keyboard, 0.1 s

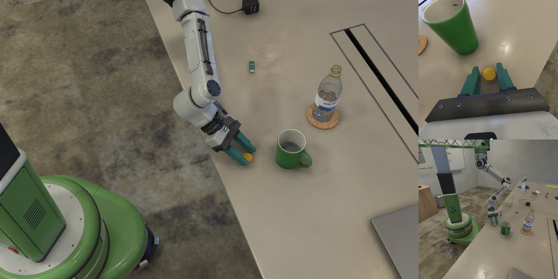R 95 1211 718, 69 62 -37, -47 0 -88, 38. Camera 1233, -1 84 54, 100 1 0

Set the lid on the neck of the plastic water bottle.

> x38
